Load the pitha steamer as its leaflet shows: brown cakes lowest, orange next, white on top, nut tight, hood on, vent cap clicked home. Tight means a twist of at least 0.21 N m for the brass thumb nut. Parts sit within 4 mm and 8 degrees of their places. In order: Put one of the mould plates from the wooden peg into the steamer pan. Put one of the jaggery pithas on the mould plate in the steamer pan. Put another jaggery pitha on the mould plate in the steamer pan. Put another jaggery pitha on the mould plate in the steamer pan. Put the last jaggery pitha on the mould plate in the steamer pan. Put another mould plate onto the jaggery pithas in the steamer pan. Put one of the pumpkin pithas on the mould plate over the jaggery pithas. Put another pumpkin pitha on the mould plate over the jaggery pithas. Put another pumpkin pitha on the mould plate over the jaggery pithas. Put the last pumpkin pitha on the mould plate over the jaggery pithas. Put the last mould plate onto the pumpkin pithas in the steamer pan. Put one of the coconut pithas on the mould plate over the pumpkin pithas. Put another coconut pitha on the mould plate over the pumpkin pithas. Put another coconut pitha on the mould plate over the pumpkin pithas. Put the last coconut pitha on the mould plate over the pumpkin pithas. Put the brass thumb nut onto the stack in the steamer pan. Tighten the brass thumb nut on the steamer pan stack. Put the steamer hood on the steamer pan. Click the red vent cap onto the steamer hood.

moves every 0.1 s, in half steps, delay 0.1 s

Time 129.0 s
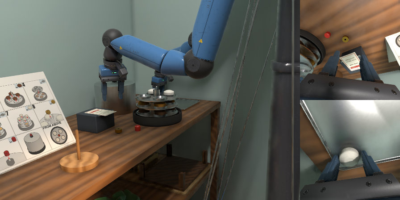C513 R511597690486599510440500420057e561511622 L464562535490596526406500466052e539525485

hold
hold
hold
hold
hold
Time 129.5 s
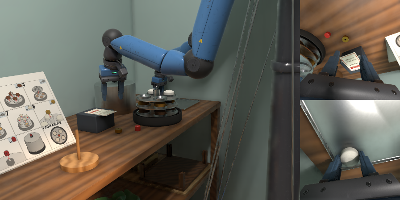C513 R510597690486599510440500420045e561511622 L464562535490596526406500466052e539525485

hold
hold
R500492500
R500484500
R500474500
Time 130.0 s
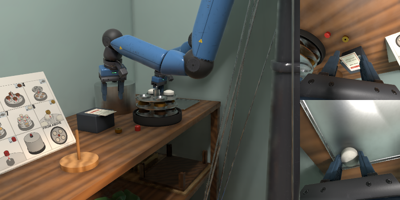C513 R510596690486599510440500420043e561511621 L464562535490596526406500466052e539525485

R502466499
R501456492
R496450480
R492452460500498500500
R490460435500496500500
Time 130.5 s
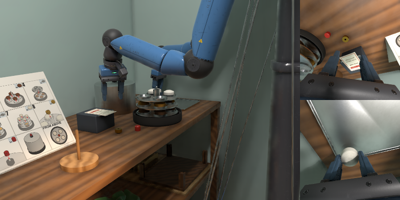C513 R510585687486598510440500420042e563515617 L464562535490596526406500466052e539525485

R486462418500496500500
R486462408500496500500
R483462402500494500500
R483462399
R483460399497496500500
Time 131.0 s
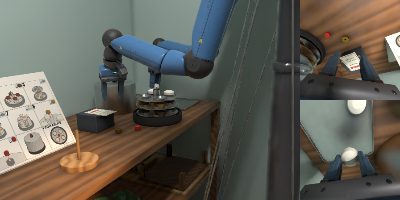C513 R505573660485598511444501417042e570524598 L464562535490596526406500466052e539525485

R483460399497494500500
R481460399500494500500
R482462398500494500500
R484468396
R482474395497496500500
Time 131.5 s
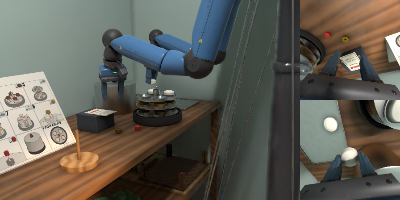C513 R501563635485598510448501415042e574526589 L464562535490596526406500466052e539525485

R481482393497494500500
R481488393499494498500
R480496392500494500500
R481504390498494501500
R483510392498494501500
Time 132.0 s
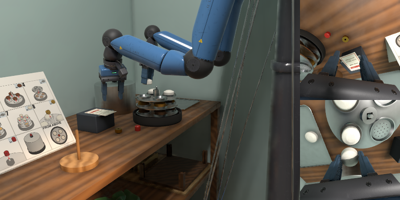C513 R495560603484598509452500412042e578528581 L464562535490596526406500466052e539525485

R484514396
R485516416499496498500
R490516441
R493510470498498501500
hold
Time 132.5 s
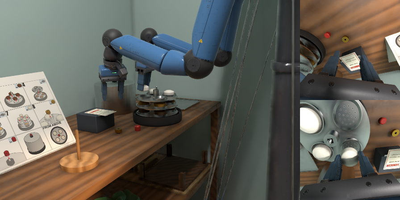C513 R492563584485598509455501411042e578528578 L464562535490596526406500466052e539525485

hold
hold
R502512499
R502524499
R500526500
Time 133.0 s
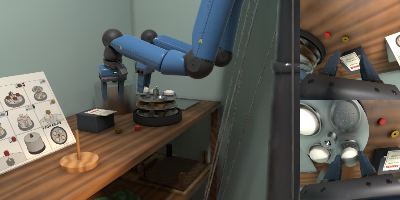C513 R492566584484598508455500411042e579528578 L464562535490596526406500466052e539525485

R501522502499500498514
R500512500
R500504500
hold
hold
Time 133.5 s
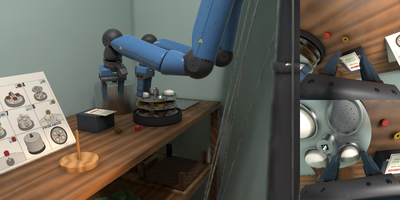C513 R492569584485599507455500411056e579528578 L464562535490596526406500466052e539525485

R500500500
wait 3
R500474500
R503450503
R515446527499500498500
R528454552499502496500
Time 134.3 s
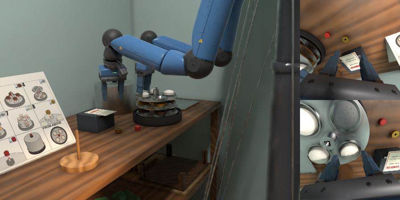C513 R492564584485599507455500411056e578528578 L464562535490596526406500466052e539525485

R539472572498504494500
R545494585496504493500
R549510590496504493500
R546518586496504493500
R545526585498504494500
